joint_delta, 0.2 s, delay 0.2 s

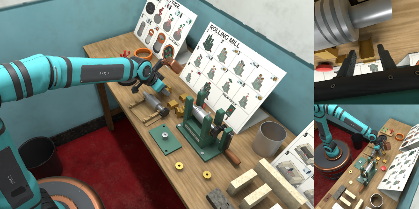R joints -6 2 115 -12 29 19, 758 50 33, 56 -4 -83, 8 100 0, 47. Camera 226 -553 800, 43 53 -73, 77 -64 0

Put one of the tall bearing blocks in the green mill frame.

R500500500500501500453
